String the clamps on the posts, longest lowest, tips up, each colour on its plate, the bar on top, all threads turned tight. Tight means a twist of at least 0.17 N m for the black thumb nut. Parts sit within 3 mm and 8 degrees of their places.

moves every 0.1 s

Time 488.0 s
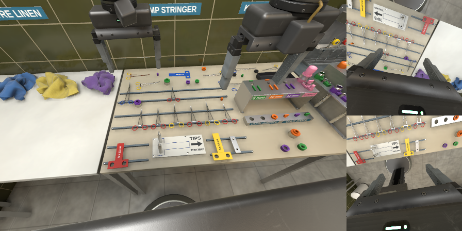C553 R543552307500600500599500513110e606488298 L477557330500600500401500487110e438473273

hold
R500498500 L500498500
R500493500e500493500 L500493500e500494500
R500487500e500486500 L500487500e500486500
R500480499e500480501 L500480500e500480500
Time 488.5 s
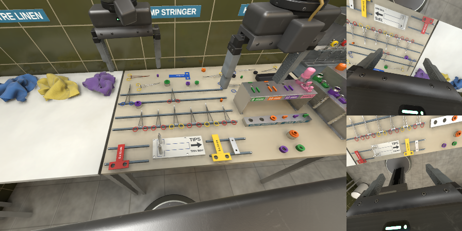C553 R543551307500600500599500513110e606489298 L477557330500600500401500487110e438473273

R500476499e499477499 L500476499e500478499
R500472500e499475497 L500472499e501476497
R500474500e499476498 L500474500e500477498
R500478499e499478500 L500478500e500478500
R499479500e500479501 L500479500e500479501
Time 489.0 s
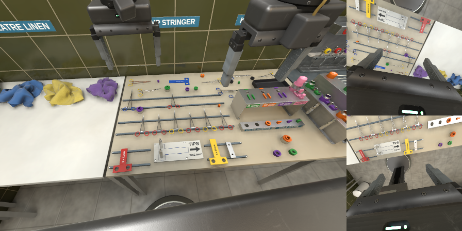C553 R543550307500600500599500513110e605489297 L477555330500600500401500487110e438473273

R499479501e500478500 L500479500e500478500
R500478500e500478500 L500479500e500478500
R500478499e500478500 L499478500e500478500
R500479499e500479501 L499478499e500479500
R500480500e500480501 L500480500e500479501
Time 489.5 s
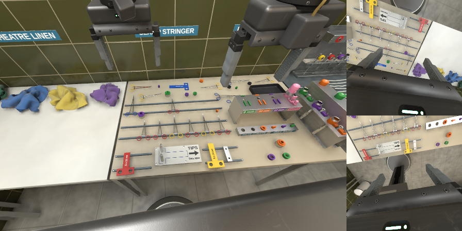C553 R543550307500600500599500513110e605488297 L477555330500600500401500487110e438473273

R500478500e500478500 L500479500e500478500
R500477500e500477500 L500478500e500478500
R500479500e500479500 L500478500e500478500
R500481500e500480502 L500481500e499479502
R500486500e501482503 L500486500e499481503
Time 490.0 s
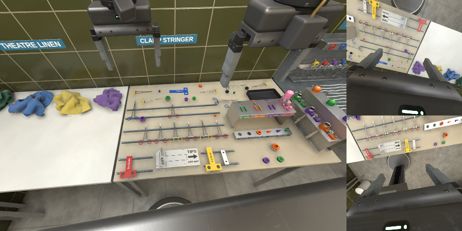C553 R543550307500600500599500513110e605488298 L477556331500600500401500487110e438472273

R500492500e501489502 L500492500e499488503
hold
hold
hold
L500499499
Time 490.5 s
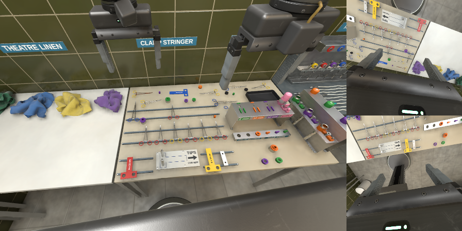C553 R543552307500600500599500513110e606488298 L477557330500600500401500487110e438473274

hold
hold
B500500495
B500500488
B501500479
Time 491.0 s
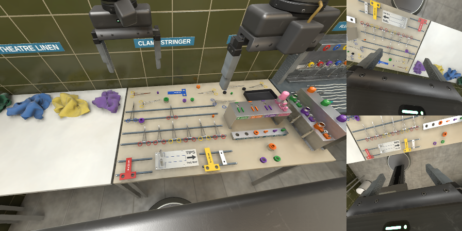C553 R543552307500600500599500513110e605488299 L477557330500600500401500487110e438473273

B501500471
B501500463
L502500500 B502500455
R501500499 B502500448
B502500442
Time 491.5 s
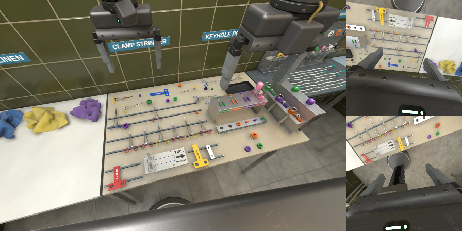C553 R543552307500600500599500513110e604488300 L478557330500600500401500487110e437473272

B502500437
B502500433
L501499500 B502500428
B503500424
B503500422
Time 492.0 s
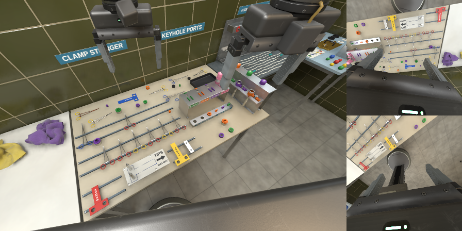C553 R543552307500600500599500513110e603488301 L478557331500600500401500487110e437473272

B503500419
B503500418
R501499499 B503500417
B503500417
B503500419
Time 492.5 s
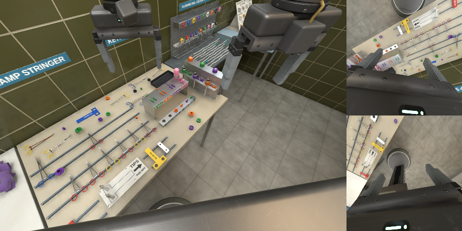C553 R543552307500600500599500513110e603488301 L478557331500600500401500487110e436473271

B503500421
B502500425
B502500428
R499500499 B502500432
B502500438
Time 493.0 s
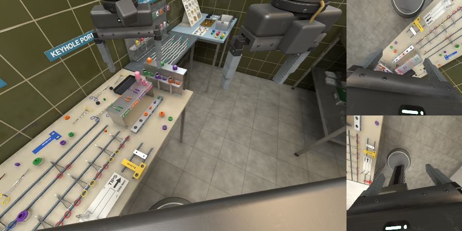C553 R543552307500600500599500513110e604488300 L478557331500600500401500487110e437473272

B502500443
B502500451
B502500457
L498500499 B502500464
B501500473
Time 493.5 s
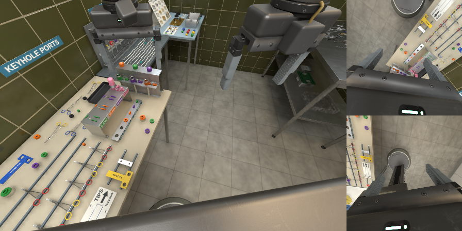C553 R543552307500600500599500513110e605488299 L478557330500600500401500487110e437473273

R498500500 B501500481
B500500488
L498500500
hold
hold
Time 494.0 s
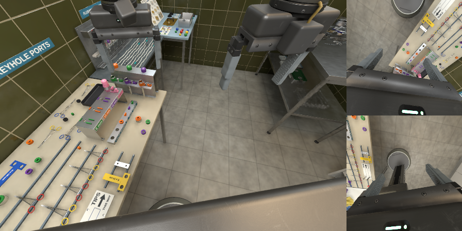C553 R543552307500600500599500513110e606488298 L477557330500600500401500487110e438473274

hold
hold
hold
hold
L498500501500498499500
L495500504501495498500
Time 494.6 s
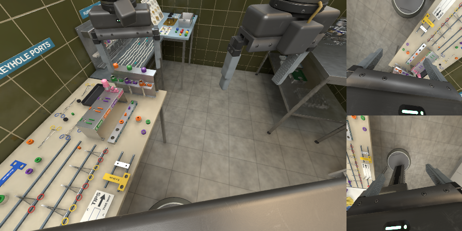C553 R543552307500600500599500513110e605488298 L477557331501600500401501485110e437473274

L491501509501492496500
L485503514502487494500e474507510
L479505518502482493500e465511513
L473507520502478491500e458514514
L466510523501473490500e452519514
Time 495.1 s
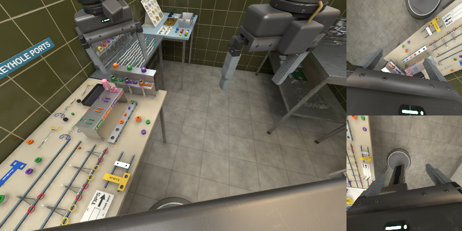C553 R543552307500600500599500513110e606488298 L469559338511599504409512461110e423477279

L458514524500469490500e447524514
L451519524500466490500e442530512
L443526523499462489500e438535509
L434533520497459490500e437541505
L427539514495457491500e437546500
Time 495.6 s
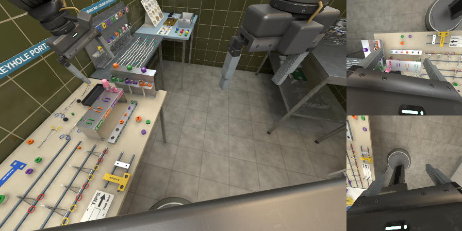C553 R543552307500600500599500513110e606488298 L439572351524596514460523411110e393493285

L421546506494455492500e439550494
L418552497493455494500e441552486
L417556487492455496500e447553481
L417558476490455498500e451553475
L419559466490457499500e457549470
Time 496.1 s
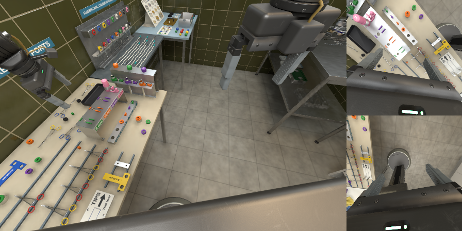C553 R543551307500600500599500513110e606488298 L396600346519597518540509409110e364520277

L423558458489459501500e462547466
L429554451489462502500e469543465
L437548447489465503500e474538463
L446541447490469504500e480531465
L456534450492474505500e485526468
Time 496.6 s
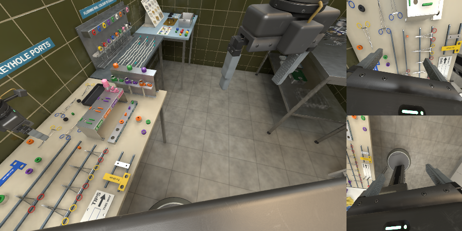C553 R543552307500600500599500513110e606488298 L365624323507599509584499445110e348541259

L464528454493478505500
L472521461494482504500
L481515471495488502500
L489509482497493502500
L495503493498497501500
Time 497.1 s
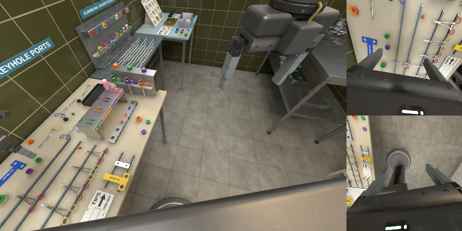C553 R543552307500600500599500513110e606488298 L351635305500600500596500472110e344549248

L499500499
hold
hold
hold
L495502499500500500497
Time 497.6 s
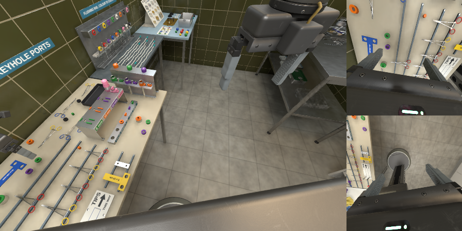C553 R543552307500600500599500513110e606488298 L351635305500600500596500472110e344548248

L487504498500500500488
L475509496
L463514494501500500488
L451519492
L442521491500500500488
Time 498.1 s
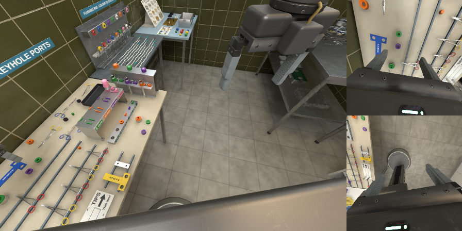C553 R543552307500600500599500513110e606488298 L333641302501600500596499472079e343551246

L440522491
L442521491500500501492
L449518493
L455517493501500501497
L468517496
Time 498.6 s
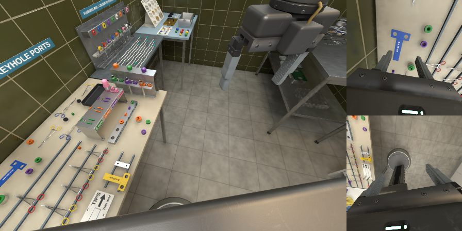C553 R543552307500600500599500513110e606488298 L309651299501600500596499472063e346557256

L479519497
L490516499
L497512499
L500505500
hold
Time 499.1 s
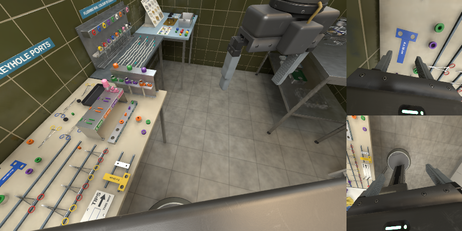C553 R543552307500600500599500513110e606488298 L303658298500600501596500472063e348563261

hold
hold
L500507500500500500494
L500516500500501500484
L499530500
L499539500
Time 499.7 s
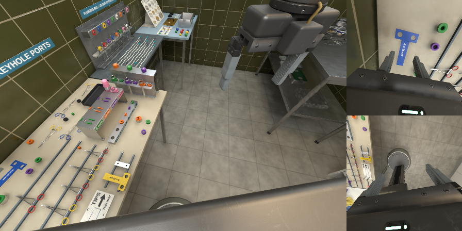C553 R543552307500600500599500513110e606488299 L303664298500600501596500471047e349567264

L500539499
L500533500500501501500
L500523500
L500515500
hold
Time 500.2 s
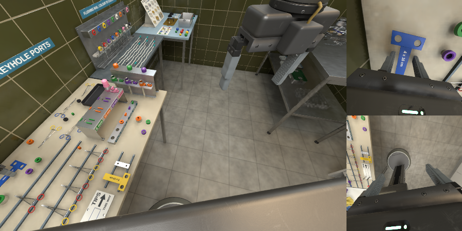C553 R543552307500600500599500513110e606488298 L303679298500600500595500470047e355581269

hold
L500500500
L500500500500500500475
hold
hold
hold
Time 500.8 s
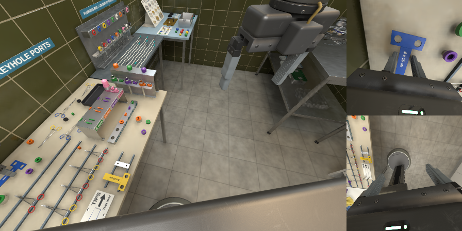C553 R543552307500600500599500513110e606488298 L303680298500600500595500470030e355581269

hold
hold
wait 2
L500493500
L500484500
L500467500
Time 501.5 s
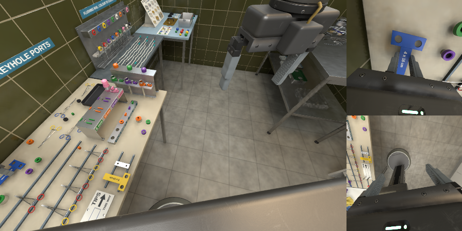C553 R543552307500600500599500513110e606488298 L303677298500600500595501470027e353578268

L501453499500499500500
L504443496500496500500
L508443491500492499500
L515455483499484499500
L522469475499477499500
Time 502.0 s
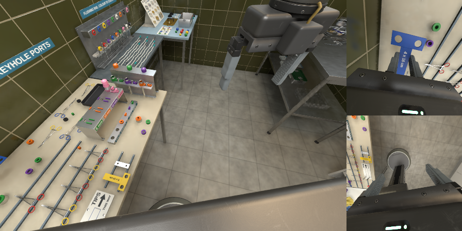C553 R543552307500600500599500513110e606488298 L305652295499600501598501482027e345558253

L528481470500471500500
L530486467500468500500
L531488465500467499500
L532488465500467499500
L533489465500466499500
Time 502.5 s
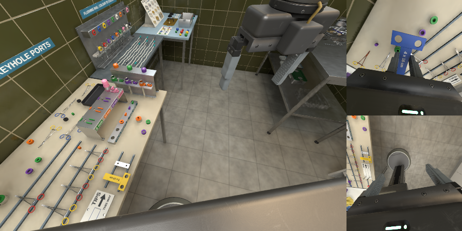C553 R543552307500600500599500513110e606488298 L320643278499600501594501535027e342557224

L532489466500466499500
L532489465499466499500e506502459
L532489465499467499500e507495462
L531489465499467499500e508488463
Re500501500 L532489466500467499500e510483465
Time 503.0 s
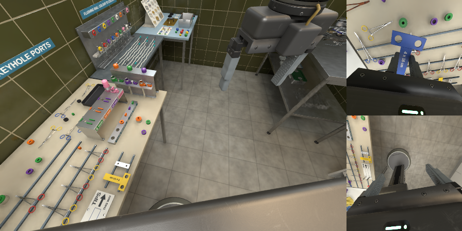C553 R543552307500600500599500513110e606489299 L335639262499600500563501578027e345557203

L532489466500467499500e512479466
L531488466500467499500e514475469
L532488466500466499500e516469470
L532489465500466499500e518464473
L532488466500467499500e520459475
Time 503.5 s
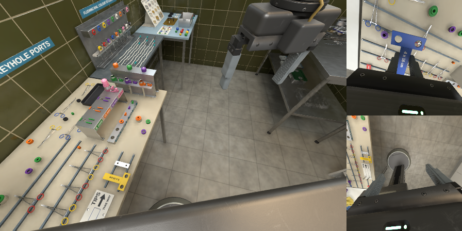C553 R543551307500600500599500513110e606488298 L352631243499600500503500600027e352542186

L531488467500468499500e522457478
L528490470500471499500e522466479
L524491475500475499500
L516494483500483499500e514484488
L508497490500491499500e509483497
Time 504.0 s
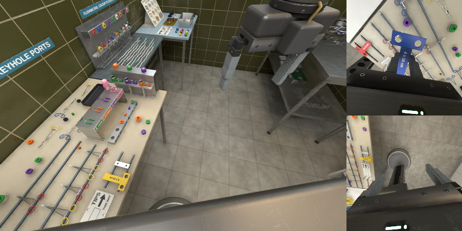C553 R543552307500600500599500513110e605488299 L365627229499600500457500590027e362527176

L504499495500495499500e505484503
L505500496500496499500e505473511
L507500495500496499500e505455527
L506499495500496500500e505443545
L503497497500496501500e505443560
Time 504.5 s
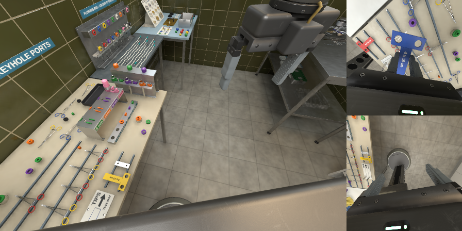C553 R543552307500600500599500513110e606488299 L368626226501600499451501587027e365509187

L502498497500496500500e504451571
L503499497501497499500e502463578
L500498497501497500500e500476582
Le499489559
hold
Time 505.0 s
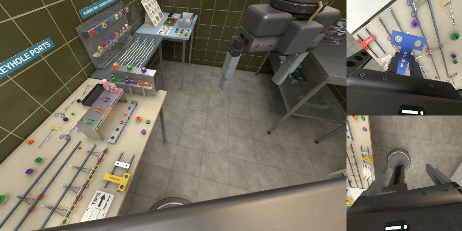C553 R543552307500600500599500513110e606488298 L368625224501600499445501584027e366493223

hold
hold
hold
hold
B503500496
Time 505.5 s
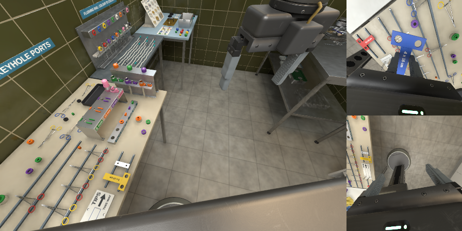C553 R543552307500600500599500513110e606488299 L368626225501600500445500584027e365493224

B508500487
B516500475
B523499464
L500499504 B529499455
R502501504 B535498447
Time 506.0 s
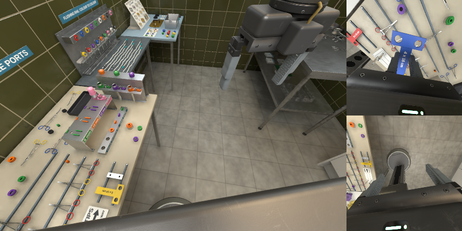C553 R543552307500600500599500513110e606488299 L368626225501600500445500584027e366493225

B540498439
L501500502 B544497433
B547497429
B549497425
L501499501 B551496422
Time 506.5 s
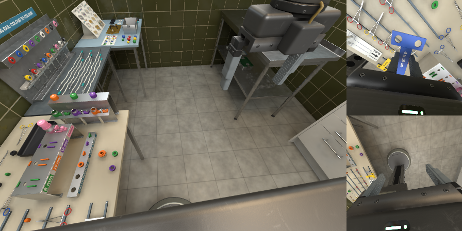C553 R543552307500600500599500513110e608488298 L368626225501600500445500584027e366493232

B551496422
B551496424
B549496427
B545497432
B542497438
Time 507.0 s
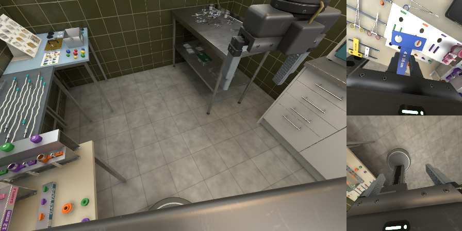C553 R543552307500600500599500513110e606488297 L368625225501600500445501584027e366493224

B538497443
B532498452
B526498461
R500500498 L500500497 B519499471
B513499480
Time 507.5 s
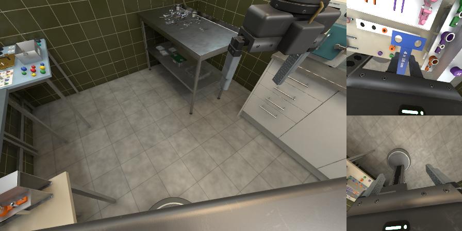C553 R543552307500600500599500513110e606488297 L368625224501600499445501584027e365493224

L500500496 B506499491
R499499498 L500500497 B502499499
R499499498 B501499507
B502499514
B503499521
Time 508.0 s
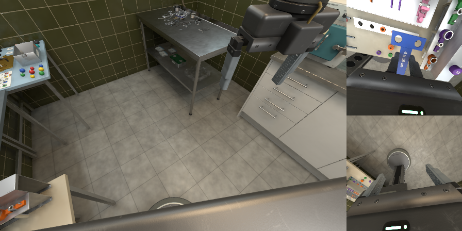C553 R543552307500600500599500513110e606489299 L368626225501600500445500584027e365493225

L500500501 B505499529
L500500500 B506499537
R499500500 L499500499 B507500544
B508500549
B509500553
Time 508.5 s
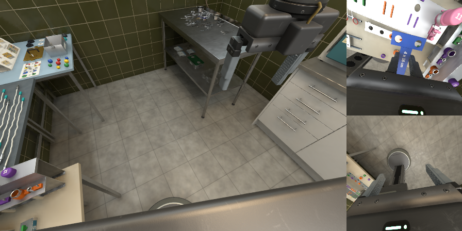C553 R543552307500600500599500513110e606488299 L368626224501600500445500584027e365493224

L500500500 B509500559
R500500501 B510500565
L500500499500499500500 B511500570
R499500500 L500500499 B512500575
B513500579
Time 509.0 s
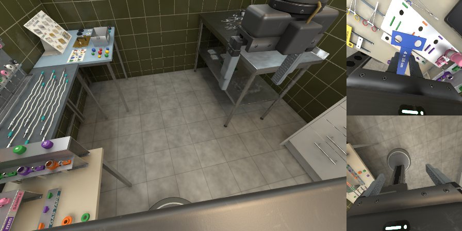C553 R543552307500600500599500513110e605488299 L368625224501600500444500583027e365493224

B514500582
B514500585
B514501589
B513501589
B514501589
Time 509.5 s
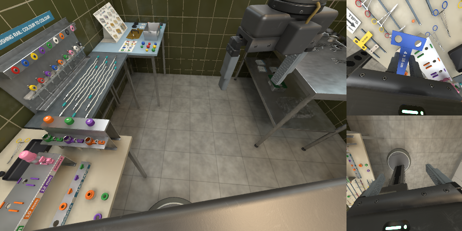C553 R543552307500600500599500513110e605488298 L368625224501600500444500583027e365493223

B514501589
B515501589
B514501588
B514501585
B513501582
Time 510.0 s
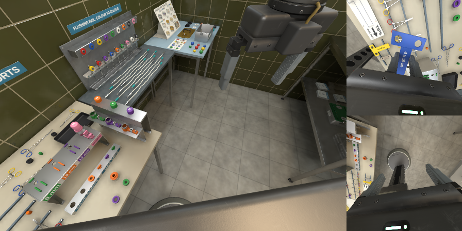C553 R543552307500600500599500513110e603488302 L368625224501600500444500583027e365493220

B513501580
B512501576
B512500572
B511500567
B510500562
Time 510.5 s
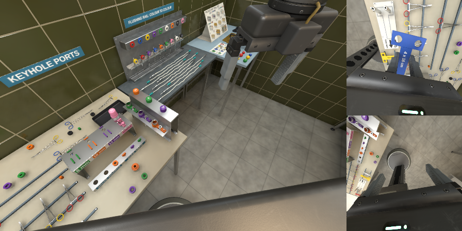C553 R543552307500600500599500513110e605488299 L368626224501600500445500583027e366493224

B509500556
B509500551
B508500545
R501500500 L500499501 B506500538
B505500531
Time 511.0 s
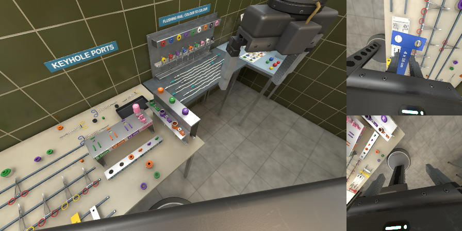C553 R543552307500600500599500513110e604488300 L368626224501600500444500583027e366493222

B504500523
L501500500 B503500516
R501500499 B502500509
hold
R501500500
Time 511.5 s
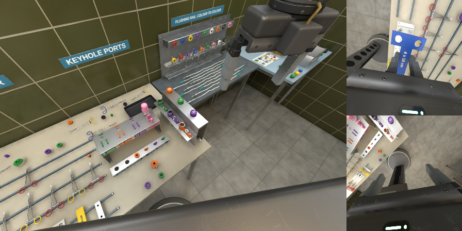C553 R543552307500600500599500513110e606488299 L368626224501600500444500583027e366493224

hold
L500499500500501500500
hold
L500500500
hold
